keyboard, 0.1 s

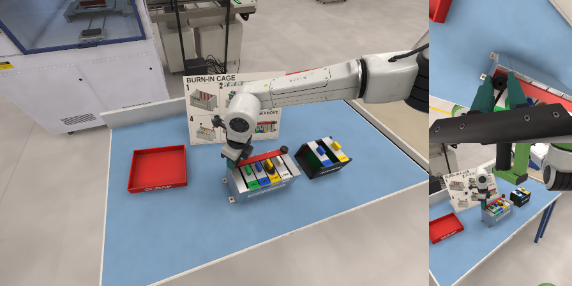R 66 504 286, 0 100 0, 60 0 80, 26. Base. Camera 645, 0 81 59, 100 0 0

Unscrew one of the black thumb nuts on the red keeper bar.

> q13 x9
